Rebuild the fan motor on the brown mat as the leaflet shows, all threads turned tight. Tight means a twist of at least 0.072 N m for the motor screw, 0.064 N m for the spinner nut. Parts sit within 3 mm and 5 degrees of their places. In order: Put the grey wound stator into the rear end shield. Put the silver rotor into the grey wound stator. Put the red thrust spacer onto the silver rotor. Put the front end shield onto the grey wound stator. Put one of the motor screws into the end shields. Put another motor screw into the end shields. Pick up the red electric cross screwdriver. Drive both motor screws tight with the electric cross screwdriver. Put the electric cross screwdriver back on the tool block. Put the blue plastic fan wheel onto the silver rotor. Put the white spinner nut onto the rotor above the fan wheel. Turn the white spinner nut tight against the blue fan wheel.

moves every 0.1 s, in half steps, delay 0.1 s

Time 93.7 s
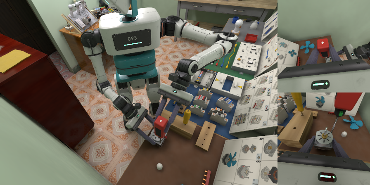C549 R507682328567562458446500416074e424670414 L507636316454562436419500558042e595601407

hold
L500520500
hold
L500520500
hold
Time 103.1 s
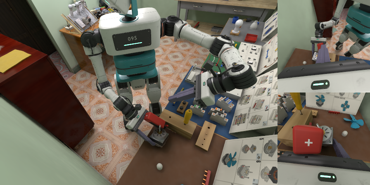C549 R507684328566562458446501416078e424670414 L521626345425563521527500596000e588603401

hold
hold
hold
hold
hold
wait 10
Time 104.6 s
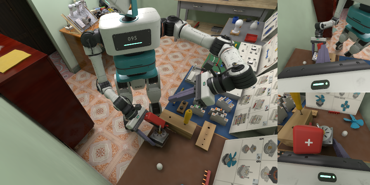C549 R507684327566562458446501416078e424670414 L521626345425563521527500596000e588603401

hold
hold
hold
hold
hold
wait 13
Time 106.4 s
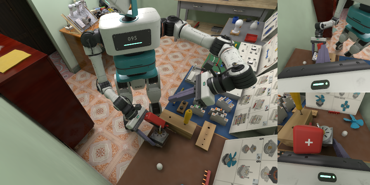C549 R507684327566562458446501416078e424670414 L521626345425563521527500596000e588603401

hold
hold
hold
hold
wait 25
L486516497497504486511
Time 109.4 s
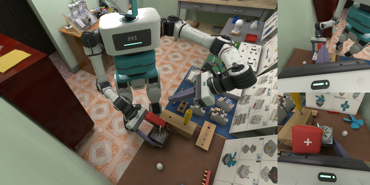C549 R507684328566562458446501416078e424670414 L521626345425563521527500596000e588603401

L472532494496506472522
L466536492496506466500
L468536492496506464533
L470536492494508464500
L470534492494508466511
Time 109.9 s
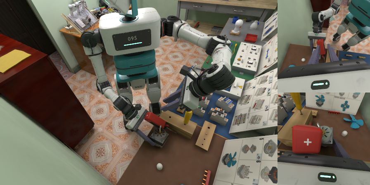C549 R507684328566562458446501416078e424670414 L512635342449583522533495594033e578597394

L472532492496506466500
L474532491496506466511
L478528493494508466500
L482526493494508466511
L480534495494506468500
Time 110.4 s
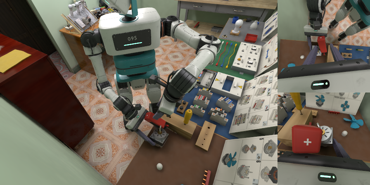C549 R507684328566562458446501416078e424670414 L506643340479595522536487592066e562592387

L478542495496506470500
L484530497497504480500
hold
L500502500
hold
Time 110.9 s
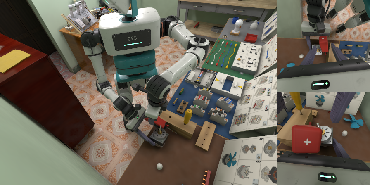C549 R507684328566562458446501416078e424670414 L503650340494598520537484592066e554591384

L498500500500500500500
hold
hold
hold
hold
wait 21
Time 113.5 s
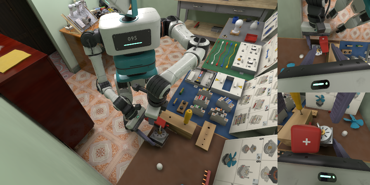C549 R507684328566562458446501416078e424670414 L502650340494598520537484592066e554591384

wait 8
L500518504500502498500
L500536506
L498540506502500498500
L500534508502500498500
L498530508
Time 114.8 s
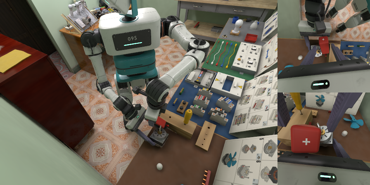C549 R507684328566562458446501416078e424670414 L502657341496598521537482591066e554595384

L498528506
L500528506
L500526506
L498518504
L498510502
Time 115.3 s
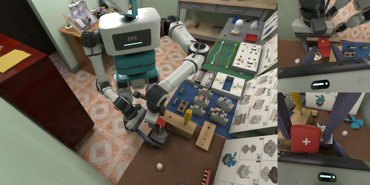C549 R507684328566562458446501416078e424670414 L502664343496598521537482591066e555599384

hold
hold
hold
hold
hold
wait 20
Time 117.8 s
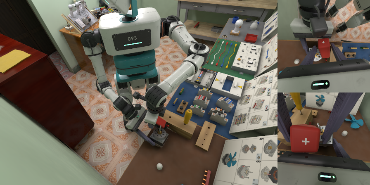C549 R507684328566562458446501416078e424670414 L502665343496598521537482591066e555599384

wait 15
L502500502500500500460
L502500504500500500460
L502500504500500500460
hold
hold
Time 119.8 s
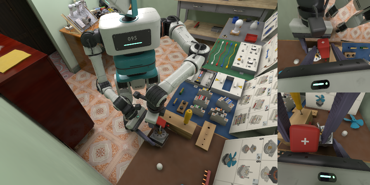C549 R507684328566562458446501416078e424670414 L502665343496598521537482591045e556599384

L500500500500500500460
L500500500500500500490
R500498500498500500510 L500500500500500500490
L500500500500500500490
R500498500500500502506
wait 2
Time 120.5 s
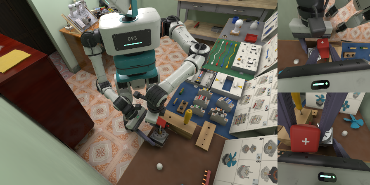C549 R506684327566563458446500416085e424670414 L502665343496598521537482591042e556599384

hold
R502496504498500498506
R500500502500500500500
hold
hold
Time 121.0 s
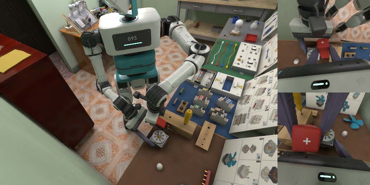C549 R507684328566562458446500416090e424670414 L502665343496598521537482591042e556599384

L500498500
L502494500
L504490498
L506482494
L508478494
R500500500 L508476494
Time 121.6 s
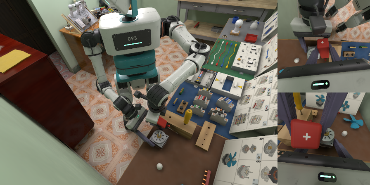C549 R507684328566563458446500416090e424670414 L503662342496598521537482591042e556597384

L510474491
L508476494
L506482496
L504490498
hold
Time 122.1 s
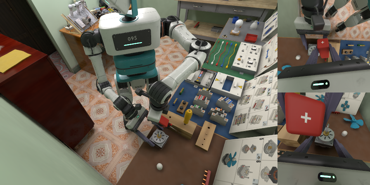C549 R507684328566563458446500416090e424670414 L505657341496598521537482591042e556595384

hold
L502482496
L502464492
L503450488
L503444488
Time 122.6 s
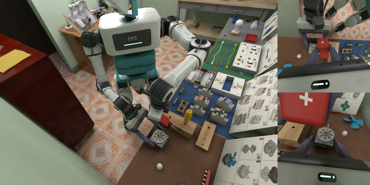C549 R507684328566563458446500416090e424670414 L506649339496598521537482591042e554592384

L508444494500502506500
L510448499503502516500
L514452507507502524500
L515456513510502530500
L517460519510502532500
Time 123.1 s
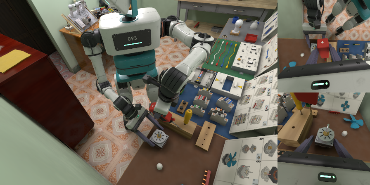C549 R507684328566563458446500416090e424670414 L509636340477594526542485590042e560589386

L519466521508502532500
L525474525508502532500
L529480526510504532500
L533482526510504534500
L532482528510504532500
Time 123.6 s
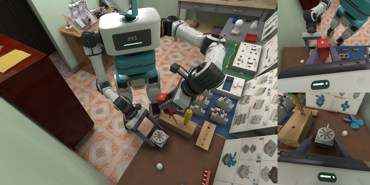C549 R507684328566563458446500416090e424670414 L516630346453582533547492588042e575595392

L532478528510502532500
L527474525510502532500
L521486517510504532500
L513502511509504528500
L504506506505502518500
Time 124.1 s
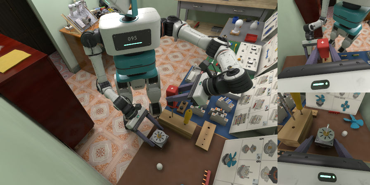C549 R507684328566563458446500416090e424670414 L522627352433562541551499586042e582603396

L500502504502500508500
hold
hold
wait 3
L502506500502500500500
L504514502506500498500
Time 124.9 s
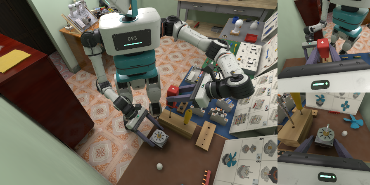C549 R507684328566563458446500416090e424670414 L522628353430559541551500586042e583604397

L502518502
L500516500
L500514500
L500512500
L500508500
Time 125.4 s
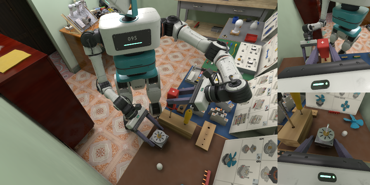C549 R507684328566563458446500416090e424670414 L522633353431559543551497586042e582606397

hold
hold
hold
L500510500
L500522500e502504502
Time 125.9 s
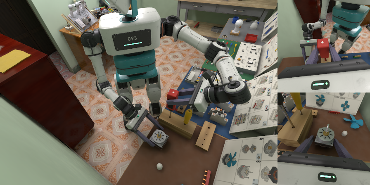C549 R507684328566563458446500416090e424670414 L522634353431558543551498586042e582607397

L502536500e502508502
L502554500
L502566500
L502534500
L500526502
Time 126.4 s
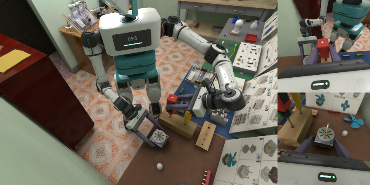C549 R507684328566563458446500416090e424670414 L522644353431558543551498586042e582610398

L502524500
L502514500
hold
hold
hold
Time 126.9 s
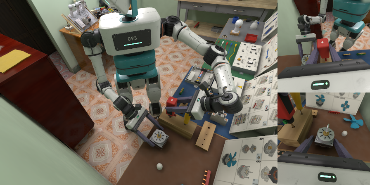C549 R507684328566563458446500416090e424670414 L522647353431558543551498586042e582612398

L502500500500500498520
hold
hold
hold
hold
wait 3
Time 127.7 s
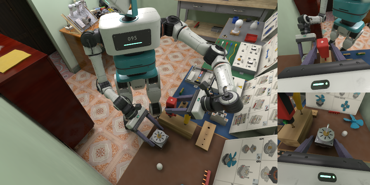C549 R507684328566563458446500416090e424670414 L523647353431559543551497586062e582612398

L500500500500500498500
L500502500493500488500
L500504500485502477500
L502504500480502471500
L502504498480500469500
